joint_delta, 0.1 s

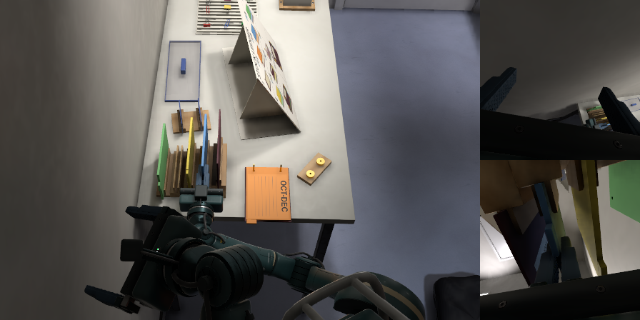R joints 36 16 -23 89 -58 -84 -116, 604 -384 126, 50 -86 0, 86 50 0, 5. L joints 162 10 -94 50 100 -99 54, 411 91 651, 85 4 -52, 16 -97 17, 110. Torso joints 265. Base. Camera 99 300 1331, 29 -51 -81, -86 -51 1

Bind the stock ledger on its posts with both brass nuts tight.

R505496499513499490484495 L500500500501500500500500 B500500500
